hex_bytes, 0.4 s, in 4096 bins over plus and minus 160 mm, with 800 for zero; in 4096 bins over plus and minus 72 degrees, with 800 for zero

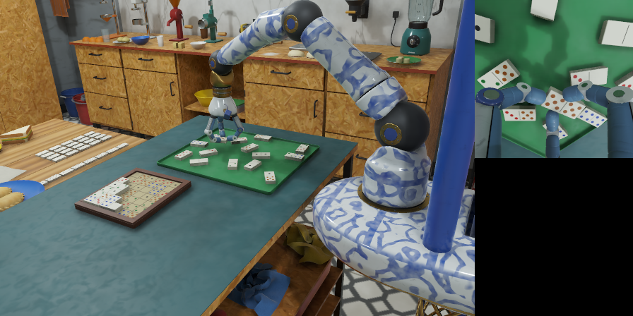R -69 507 1234, -4 100 -2, -95 -3 32, 27, tips 0 -20 131, 20 9 132, -20 9 132. Base. Camera 546, -2 42 91, 100 5 0

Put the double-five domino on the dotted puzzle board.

C9CA027757C27D958FE9D800800800800800800800800800800800800
